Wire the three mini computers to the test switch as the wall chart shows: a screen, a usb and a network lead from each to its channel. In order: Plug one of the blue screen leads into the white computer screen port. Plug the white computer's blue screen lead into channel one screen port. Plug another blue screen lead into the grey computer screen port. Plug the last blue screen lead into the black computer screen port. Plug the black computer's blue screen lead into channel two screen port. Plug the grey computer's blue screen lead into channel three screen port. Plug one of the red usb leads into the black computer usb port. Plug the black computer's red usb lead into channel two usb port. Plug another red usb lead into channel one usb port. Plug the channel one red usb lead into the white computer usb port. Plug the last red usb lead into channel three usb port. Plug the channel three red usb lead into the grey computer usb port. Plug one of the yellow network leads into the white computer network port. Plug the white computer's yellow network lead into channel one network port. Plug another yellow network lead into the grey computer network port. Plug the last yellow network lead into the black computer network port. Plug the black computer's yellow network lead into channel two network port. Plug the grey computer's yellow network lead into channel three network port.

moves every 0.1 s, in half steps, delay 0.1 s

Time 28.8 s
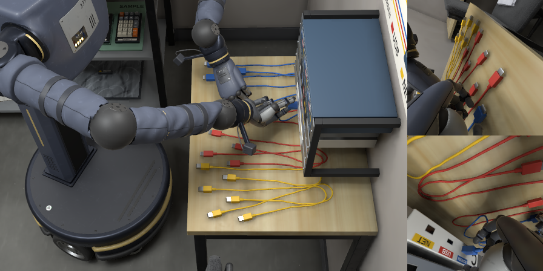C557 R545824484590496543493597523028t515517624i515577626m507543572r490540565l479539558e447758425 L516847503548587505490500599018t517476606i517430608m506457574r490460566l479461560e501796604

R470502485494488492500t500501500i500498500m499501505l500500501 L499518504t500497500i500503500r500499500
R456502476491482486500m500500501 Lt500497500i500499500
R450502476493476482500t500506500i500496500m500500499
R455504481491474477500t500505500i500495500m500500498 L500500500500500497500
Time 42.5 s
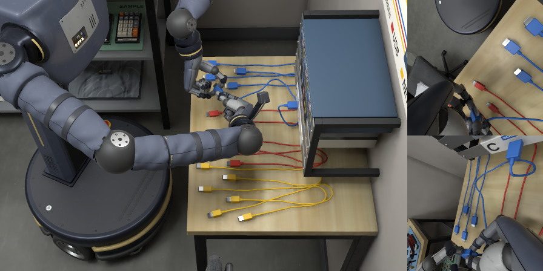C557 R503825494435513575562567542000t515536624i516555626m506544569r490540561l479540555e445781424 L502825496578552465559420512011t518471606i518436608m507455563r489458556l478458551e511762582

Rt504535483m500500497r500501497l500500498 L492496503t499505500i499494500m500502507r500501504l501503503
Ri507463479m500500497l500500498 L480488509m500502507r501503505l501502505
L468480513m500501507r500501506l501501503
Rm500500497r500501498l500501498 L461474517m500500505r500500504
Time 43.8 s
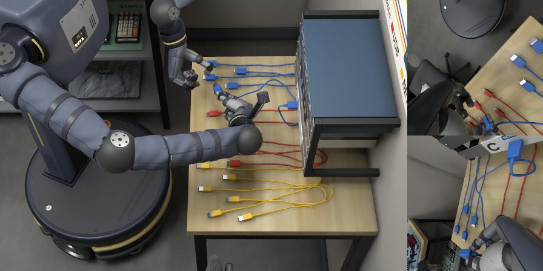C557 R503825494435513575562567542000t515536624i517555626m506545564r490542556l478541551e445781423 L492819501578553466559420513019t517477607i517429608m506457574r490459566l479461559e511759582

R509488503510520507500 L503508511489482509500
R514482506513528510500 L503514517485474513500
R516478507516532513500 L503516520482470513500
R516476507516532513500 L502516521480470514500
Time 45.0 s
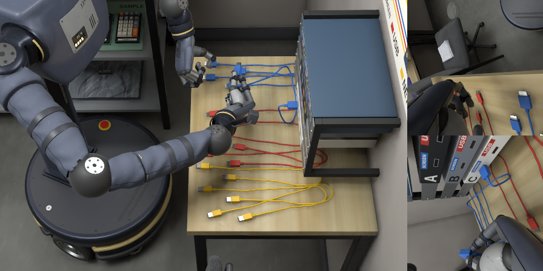C557 R514811499496478597564574520000t515536624i517555626m506545563r490542556l478541551e431783410 L494828513573568491551455573019t517477607i517429608m506457574r490459566l479461560e505775606

R514476508511532517500 L504516521482470513500
R514476511510532518500 L506516520483470514500
R514476511509530520500 L507516518483472514500
R514476511510530521500 L506510511487482510500
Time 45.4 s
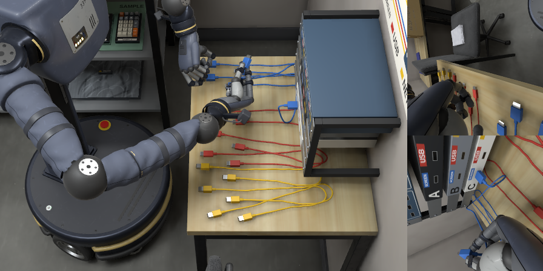C557 R519805501522471593558581512000t515536624i517555626m506545563r490542556l478541551e431779408 L495832518566575497536471588019t517477607i517429608m506457574r490459566l479461560e500780615

R511482508507522515500
hold
hold
R499500499500500500500
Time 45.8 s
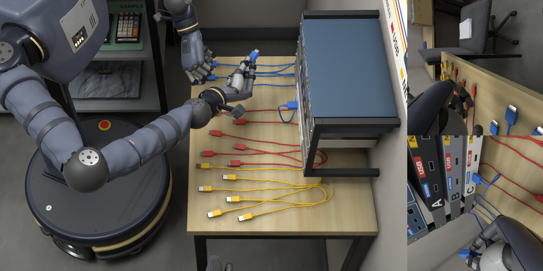C557 R521802502536470588551585508000t515536624i517555626m506545563r490542556l478541551e432774409 L496833519564577498532475591019t517477607i517429608m506457574r490459566l479461560e499780616

R499500501
hold
R500496503501504504500 L509502506499496501500
R504492504503510508500 L521504513494492506500
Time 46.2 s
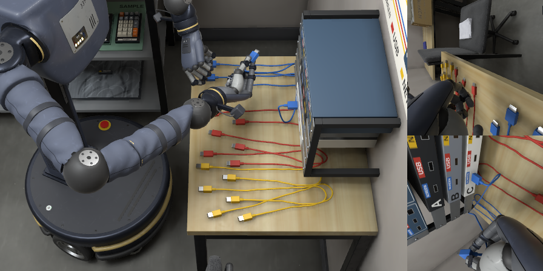C557 R521802502537470588551586508000t515536624i517555626m506545563r490542556l478541551e432774409 L496833519564577498532475591019t517477607i517429608m506457574r490459566l479461560e499780617

R509486508506516514500 L541510524489486509500
R511480511507522518500 L560514533483480514500
R513478513509528523500 L571516542480476517500
R513476513507530524500 L575514543479476516500
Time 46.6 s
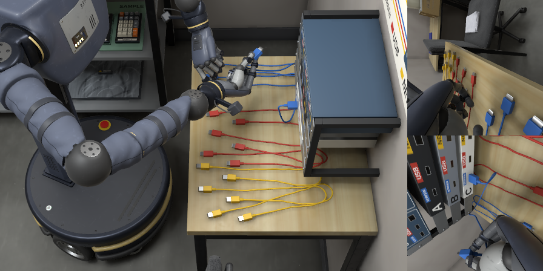C557 R524799504551471581542591505000t515536624i517555626m506545563r490542556l478541551e435764412 L506835525558582498522486597019t517477607i517429608m506457574r490459566l479461560e491778628

R511476511507530524500 L563512536482480513500
R511478511507528524500e520440531 L547510526487484510500
R513478513510528524500e520442537 L527506515493490507500
R514476511510530524500e522436546
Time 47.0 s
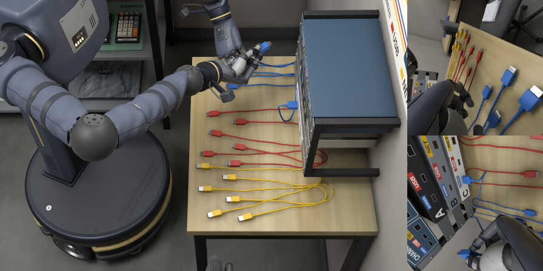C557 R528794506574479564524597504000t515536624i517555626m506545563r490542556l478541551e440750419 L518838532550587496509500600019t517477607i517429608m506457574r490459566l479461560e486777634

R516476513509530523500e519432549 L501500501
R517476514507528524500e516436552
R526480511507526521500e516440558
R538486507507522518500e515448559
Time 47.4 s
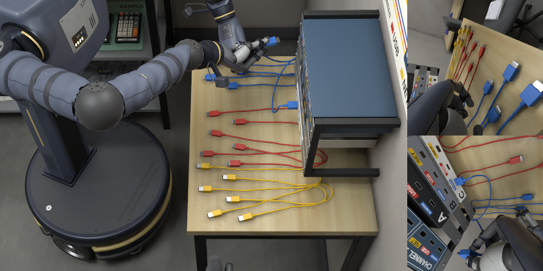C557 R531790508587488548510599506000t515536624i517555626m506545563r490542556l478541551e444737430 L518838532550587496508500600019t517477607i517429608m506457574r490459566l479461560e485776634

R542490505506518514500e515460556
R537494503503512511500e512474545
R524496501500506506500e507486527
Re503496511
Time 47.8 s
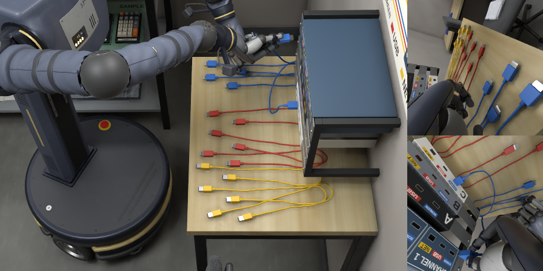C557 R540788508593496537501600509000t514536624i517554626m506545563r490542556l478541551e446731439 L518838532550587496509500600019t517477607i517429608m506457574r490459566l479461560e485776634

R501498499
hold
hold
R504502499504502507500
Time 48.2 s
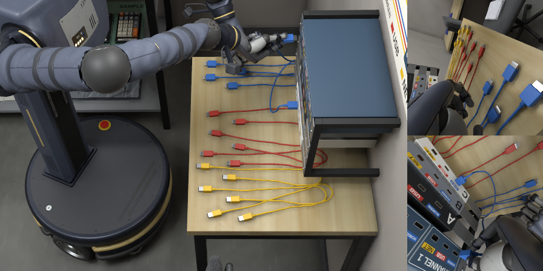C557 R541788508593496536501600509000t514536624i517554626m506545563r490542556l478541551e446731440 L518838532550587496509500600019t517477607i517429608m506457574r490459566l479461560e485777634

R511500497507502510500e500488511
R514498497506500508500e501496507
R514500497506500506500e503502506
R514500497e504506501
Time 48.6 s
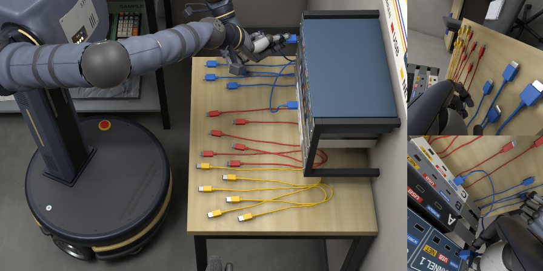C557 R543789508593500535495599513000t513536624i517554626m506545563r490542556l478541551e447730442 L518838532550587496509500600019t517477607i517429608m506457574r490459566l479461560e485777634

R513498498e506510497
R513500498
R513500498
hold
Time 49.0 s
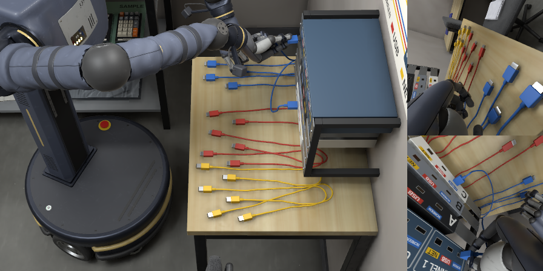C557 R543789507593500536495599514000t511536624i517554626m506545563r490542556l478541551e447731441 L518838532550586496509500600019t517477607i517429608m506457574r490459566l479461560e485776634

hold
R503498503
R497498503e498512487
R496500501500500500500e500518483
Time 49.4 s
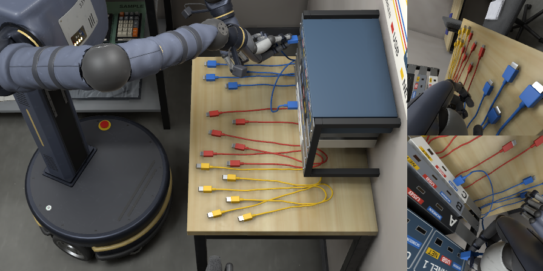C557 R543789507594500535495599514000t511536624i517554626m506545563r490542556l478541551e447732440 L518838532550587496509500600019t517477607i517429608m506457574r490459566l479461560e485777634

R497500497e501516487
R501500499e501506496
R507500499e504506501
R510500499e503504503
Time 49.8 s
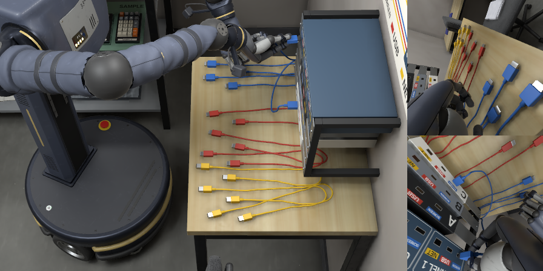C557 R543789507593500536495599514000t511536624i517554626m506545563r490542556l478541551e447734438 L518838532550587496509500600019t517477607i517429608m506457574r490459566l479461560e485776634

R511500497e503502503
R513500498e503500506
Re501500504
hold
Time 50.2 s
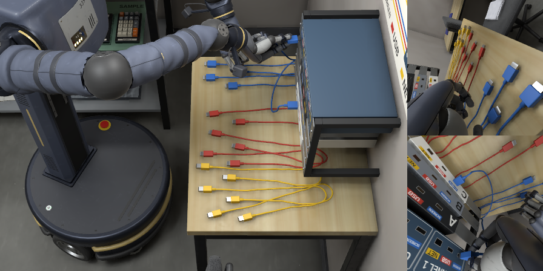C557 R543789507593500536495599514000t510536624i517554626m506545563r490542556l478541551e447734438 L518838532550586496509500600019t517477607i517429608m506457574r490459566l479461560e485777634

hold
R504500499
R497500500
R497502500
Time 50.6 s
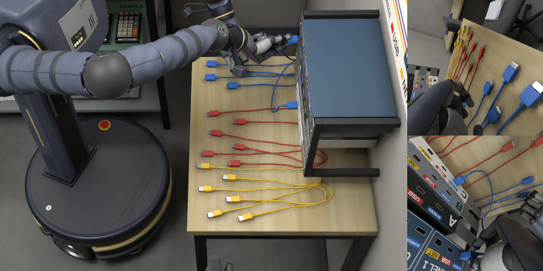C557 R543789507593500536495599514000t510536624i517554626m506545563r490542556l478541551e447734438 L518838532550587496509500600019t517477607i517429608m506457574r490459566l479461560e485777634

R496502499
R500500500
R506500500
R510502499
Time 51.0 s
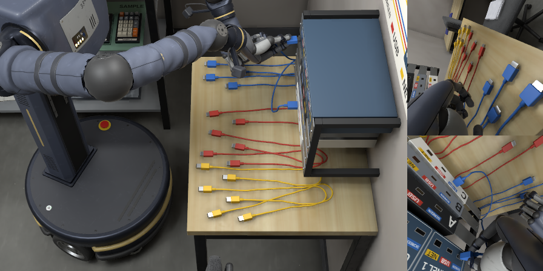C557 R543789507593500536495599514000t510536624i517554626m506545563r490542556l478541551e447734438 L518838532550587496509500600019t517477607i517429608m506457574r490459566l479461560e485777634

R511500497
hold
hold
hold
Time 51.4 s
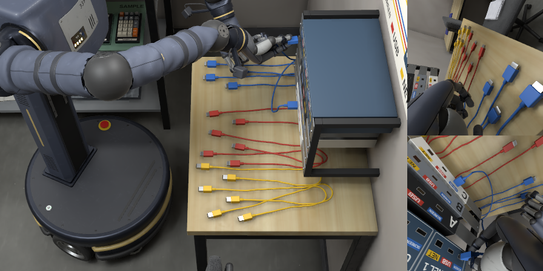C557 R544789507593500536495599514000t510536624i517554626m506545563r490542556l478541551e447734438 L518838532550586496509500600019t517477607i517429608m506457574r490459566l479461560e485777634

R503500500
R493500501
R489502503
R486502503
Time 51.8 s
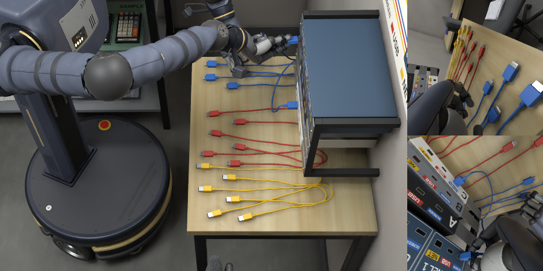C557 R543790507594500535495599514000t510536624i517554626m506545563r490542556l478541551e447735437 L518838532550587496509500600019t517477607i517429608m506457574r490459566l479461560e485777634

R487500502
R494498500
hold
hold
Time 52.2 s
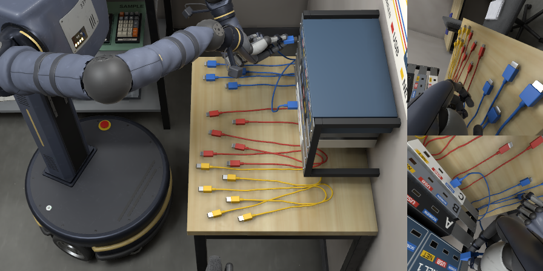C557 R541790507594500535495599514000t510536624i517554626m506545563r490542556l478541551e447735437 L518838532550587496509500600019t517477607i517429608m506457574r490459566l479461560e485777634

hold
hold
hold
hold
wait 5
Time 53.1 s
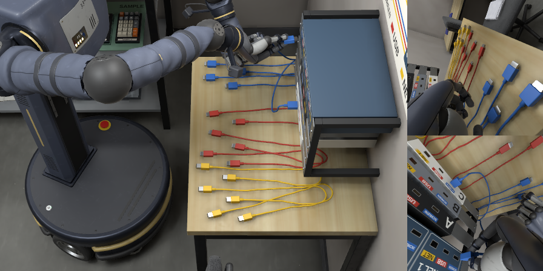C557 R541790507593500535495599514000t510536624i517553626m506545563r490542556l478541551e447735437 L518838532550587496509500600019t517477607i517429608m506457574r490459566l479461560e485777634

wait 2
R500500500504500501500
R501498499511502506500
R504498499520502508500
R504496499527504510500
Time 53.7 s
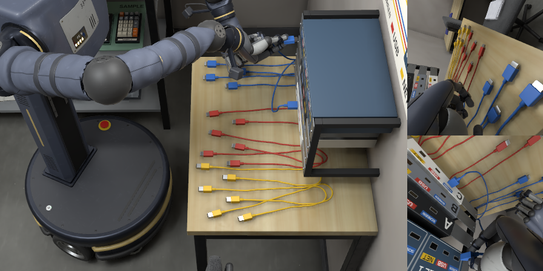C557 R542789507594501535491597522000t510536624i517553626m506545563r490542556l478541551e446735436 L518838532550587496509500600019t517477607i517429608m506457574r490459566l479461560e485777634

R504496499528504511500
R506496500527502510500e498516484
R507498501518502507500e503524486
R510500499509500503500
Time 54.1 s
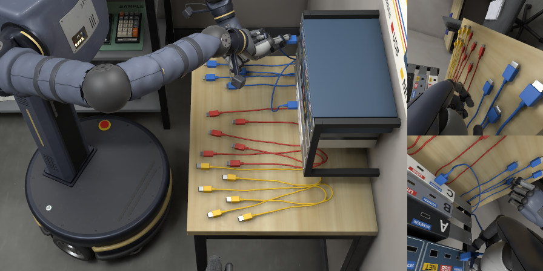C557 R543789507595501532486591539000t509536624i517553626m506545563r490542556l478541551e447739433 L518838532550587496509500600019t517477607i517429608m506457574r490459566l479461560e485777634

R510500499
R510500499503500500500
hold
hold
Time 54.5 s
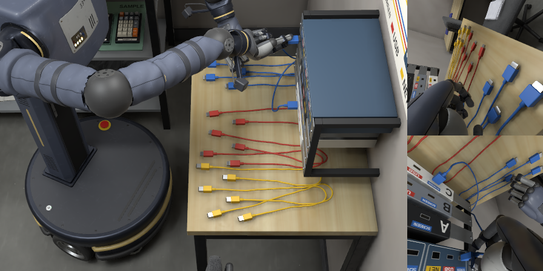C557 R544789507594501533485590541000t508536624i517553626m506545563r490542556l478541551e447741432 L518838532550586496509500600019t517477607i517429608m506457574r490459566l479461560e485777634

hold
R510498499506500500500
R513496498511500500500
R518496498510500499500
